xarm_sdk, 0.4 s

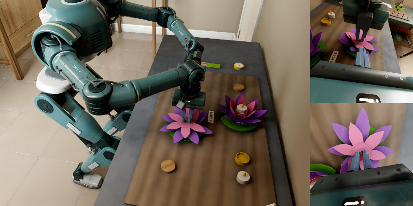R 535 -254 802, -1 0 -100, -100 -2 1, 12. L 525 -161 845, 2 -87 -50, -100 -2 -1, 0. Base. Camera 581 -957 1472, -17 74 -65, 97 22 -1
right.set_servo_cartesian([534.8, -254.0, 802.4, 179.2, 0.0, -88.6])
right.set_gripper_position(90)
left.set_servo_cartesian([524.6, -160.7, 845.1, -179.4, -60.0, -89.3])
left.set_gripper_position(0)
base.move(0.0, 0.0, 0.0)

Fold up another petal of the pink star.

right.set_servo_cartesian([535.1, -254.3, 801.1, 179.1, -0.1, -88.7])
right.set_gripper_position(189)
left.set_servo_cartesian([519.8, -165.7, 811.7, -179.5, -60.0, -89.3])
base.move(0.0, -0.1, 0.0)
